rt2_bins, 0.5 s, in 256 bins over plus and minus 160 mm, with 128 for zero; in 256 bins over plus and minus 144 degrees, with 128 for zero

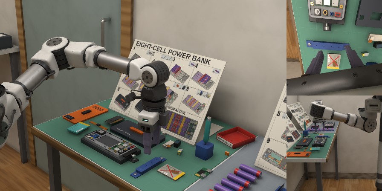R 678 -131 916, 1 -1 -100, 83 55 0, 56. Base. Camera 132 -912 1466, 51 77 -38, 84 -53 3

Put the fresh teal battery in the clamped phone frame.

0 96 223 128 128 128 156 119 128 128 128
